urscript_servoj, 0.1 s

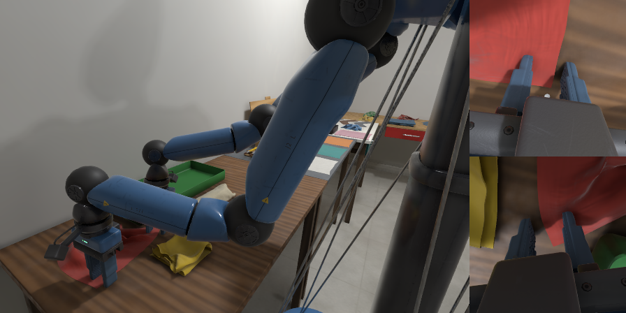R joints -43 49 31 8 -78 -75, 509 222 17, -6 13 -99, 90 44 0, 33. L joints 26 13 91 0 -104 -110, 469 408 14, 0 0 -100, -99 -12 0, 34. Torso joints 657. Base. Camera -2 626 456, 50 -80 -32, -84 -54 4
servoj([-0.7461, 0.8563, 0.5347, 0.1395, -1.3541, -1.3083]) # right
rq_move(164) # right
servoj([0.4603, 0.2248, 1.5941, 0.0001, -1.8199, -1.9115]) # left
rq_move(163) # left
set_torso([0.657])
set_base([0.000, 0.000, 0.0000])

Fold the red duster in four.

servoj([-0.7463, 0.8608, 0.5215, 0.1394, -1.3452, -1.3091]) # right
servoj([0.4596, 0.2210, 1.5950, 0.0001, -1.8171, -1.9108]) # left
